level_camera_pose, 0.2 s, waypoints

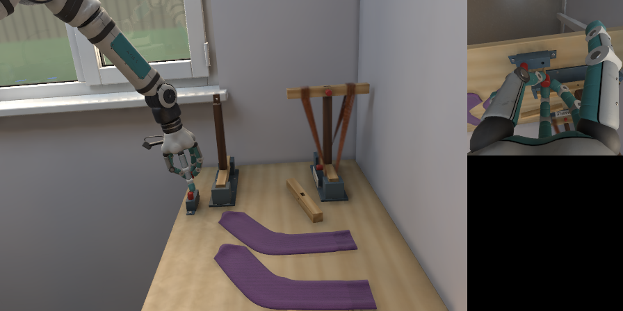R -173 463 1104, 19 98 8, 87 -21 45, 12, tips 0 -12 145, 93 -30 144, 8 12 145, -8 12 145, -97 -31 142. Base. Camera 563, -3 35 93, 100 8 0
R457616526519598508587479545012t500500500i500500500m500500500r500500500l500500500 B500500500

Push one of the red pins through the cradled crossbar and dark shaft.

R455613525520598501582483554008t500526480i498501501m484479483r515479482l497499498
